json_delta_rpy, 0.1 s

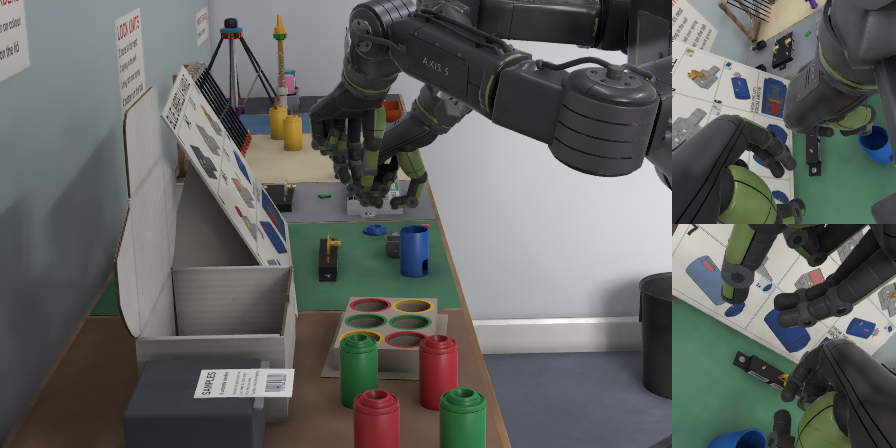R 461 62 87, 2 -13 -99, 98 -17 4, 2, tips 17 33 105, 19 56 106, 6 44 73, -10 40 65, -21 39 59. L 496 143 155, 1 -1 -100, -43 90 -1, 27, tips 15 -26 124, 23 -68 125, 7 -68 125, -10 -40 66, -22 -39 60. Base. Camera 504 1505 486, 2 -96 -28, -100 -1 -2

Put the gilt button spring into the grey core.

{"right": {"position": {"x": 6.2, "y": -0.4, "z": -0.1}, "rotation": {"roll": -1.4, "pitch": 0.3, "yaw": 3.6}, "grip": 0.00, "thumb": {"thumb_x": 0.5, "thumb_y": 4.1, "thumb_z": -2.1}, "index": {"index_x": 1.0, "index_y": -5.0, "index_z": -2.7}, "middle": {"middle_x": 0.1, "middle_y": -0.1, "middle_z": -1.2}, "ring": {"ring_x": 0.0, "ring_y": 0.0, "ring_z": -1.9}, "little": {"little_x": 0.1, "little_y": 0.3, "little_z": -1.4}}, "left": {"position": {"x": 0.3, "y": 13.1, "z": -14.6}, "rotation": {"roll": 0.2, "pitch": 0.1, "yaw": 0.3}}}
